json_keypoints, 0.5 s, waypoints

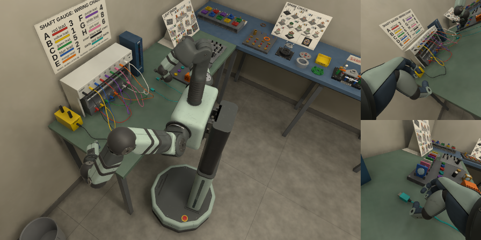R 413 -493 908, 55 -13 -82, -21 -98 1, 17, tips 14 19 90, 14 60 91, 6 37 62, -8 34 55. L 393 301 1100, 5 -41 -91, -68 66 -33, 13, tips 14 -21 90, 14 -58 91, 5 -36 63, -8 -34 56. Base. Camera -81 738 2106, 15 -60 -79, -93 -35 8
{"right": {"points": [346.7, -478.1, 1006.3, 417.0, -475.5, 907.4, 409.2, -511.1, 907.6], "thumb": [14.1, 19.1, 90.2], "index": [14.2, 59.7, 91.4], "middle": [5.5, 36.6, 62.0], "ring": [-8.4, 33.8, 55.1]}, "left": {"points": [387.6, 349.9, 1209.7, 382.2, 311.6, 1094.9, 404.7, 289.6, 1106.0], "thumb": [14.3, -21.3, 90.5], "index": [14.4, -58.0, 91.1], "middle": [4.9, -36.5, 62.6], "ring": [-8.3, -33.8, 55.7]}, "base": [0.0, 0.0, 0.000]}

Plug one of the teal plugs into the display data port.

{"right": {"points": [377.1, -490.2, 956.7, 449.6, -493.1, 859.4, 439.0, -528.2, 859.5], "thumb": [14.1, 18.9, 90.2], "index": [14.2, 59.8, 91.3], "middle": [5.5, 36.6, 62.1], "ring": [-8.3, 33.8, 55.2]}, "left": {"points": [386.9, 349.5, 1210.1, 381.6, 311.1, 1095.4, 404.1, 289.2, 1106.5], "thumb": [14.5, -20.5, 90.2], "index": [14.3, -57.5, 91.3], "middle": [5.4, -36.5, 62.5], "ring": [-8.3, -34.0, 55.2]}, "base": [0.0, -0.1, 0.000]}
